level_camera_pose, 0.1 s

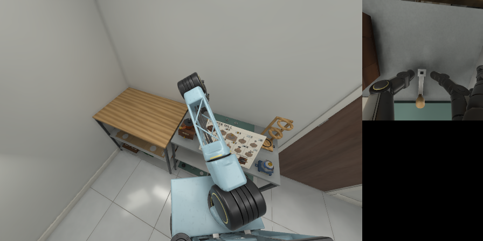R 198 948 841, 2 100 4, 40 -5 92, 37, tips 0 -31 176, 30 124 157, 0 29 178, -30 125 157. Base. Camera 987, 0 77 64, 100 0 0
R550737460502600504540495592037t500500500i500500500m500500500r500500500 B500500500

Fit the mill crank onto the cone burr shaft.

R549740460502600505540495592037t500499499m500499500r500499501
